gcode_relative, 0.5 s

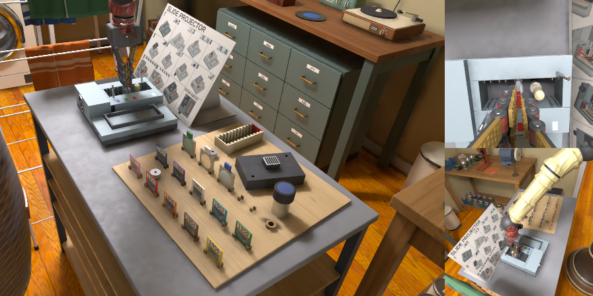R 550 525 104, 0 0 -100, 100 7 0, 5. Base. Camera 226 -590 671, 44 69 -58, 87 -48 10

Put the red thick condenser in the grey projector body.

G91 G1 X0.0 Y0.3 Z-3.5 A0.0 B0.0 C0.0 S0.0
